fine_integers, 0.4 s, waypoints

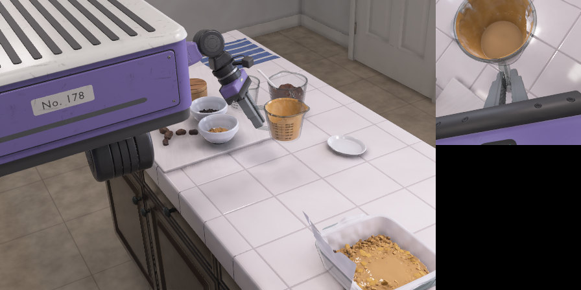R 797 293 138, 36 -35 -87, -69 -73 1, 11. Camera 32 -1047 996, 37 77 -51, 88 -46 -7
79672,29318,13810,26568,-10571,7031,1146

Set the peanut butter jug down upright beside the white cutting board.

80405,36183,9879,27554,-8659,7417,0
